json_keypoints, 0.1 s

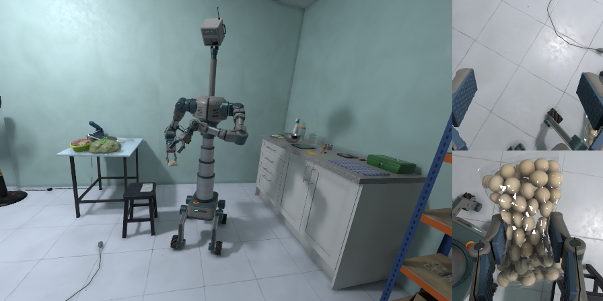R 295 -218 108, 46 27 -84, 49 -87 -1, 41. L 481 -136 258, 50 -46 -73, -68 -74 -1, 96. Base. Camera 1610 283 584, -97 -7 -25, -10 99 9
{"right": {"points": [239.4, -250.7, 209.4, 280.0, -191.6, 108.5, 310.0, -244.7, 107.9]}, "left": {"points": [420.6, -81.2, 345.8, 441.7, -178.7, 257.4, 520.2, -93.4, 258.2]}, "base": [0.0, 0.0, 0.000]}

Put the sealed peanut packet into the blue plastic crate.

{"right": {"points": [239.1, -249.3, 210.0, 279.8, -190.3, 109.0, 309.8, -243.3, 108.5]}, "left": {"points": [420.8, -79.6, 345.8, 441.9, -177.2, 257.5, 520.4, -91.8, 258.2]}, "base": [61.3, 14.4, 0.121]}
